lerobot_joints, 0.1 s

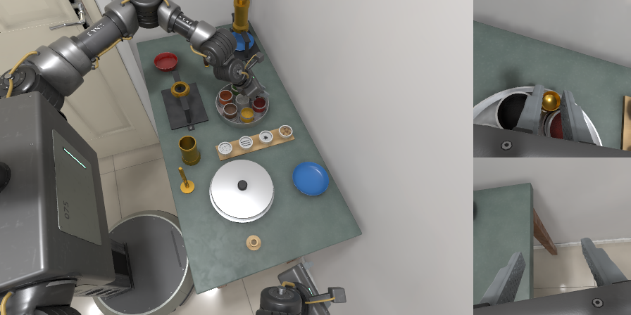R joints 92 59 -84 123 -72 -28 -38, 572 -339 997, 64 7 -77, 10 -99 0, 70. L joints 97 37 -111 93 -50 -29 -38, 703 290 925, 65 3 -76, 5 -100 -1, 22. Torso joints 704. Base. Camera 368 -295 1697, 17 42 -89, 94 -34 2
{"right_j1.pos": 92.4, "right_j2.pos": 59.4, "right_j3.pos": -84.5, "right_j4.pos": 122.7, "right_j5.pos": -72.4, "right_j6.pos": -28.0, "right_j7.pos": -37.7, "right_grip.pos": 64, "left_j1.pos": 97.0, "left_j2.pos": 37.3, "left_j3.pos": -110.7, "left_j4.pos": 92.7, "left_j5.pos": -49.9, "left_j6.pos": -29.4, "left_j7.pos": -37.6, "left_grip.pos": 20, "t1.pos": 704.5, "forward.pos": 0.0, "left.pos": 0.0, "turn_left.pos": 0.0}

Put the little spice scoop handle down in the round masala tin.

{"right_j1.pos": 92.4, "right_j2.pos": 59.4, "right_j3.pos": -84.5, "right_j4.pos": 122.7, "right_j5.pos": -72.4, "right_j6.pos": -28.0, "right_j7.pos": -37.8, "right_grip.pos": 64, "left_j1.pos": 97.0, "left_j2.pos": 37.2, "left_j3.pos": -110.7, "left_j4.pos": 92.6, "left_j5.pos": -50.0, "left_j6.pos": -29.3, "left_j7.pos": -37.6, "left_grip.pos": 34, "t1.pos": 704.5, "forward.pos": -0.1, "left.pos": 0.0, "turn_left.pos": 0.0}
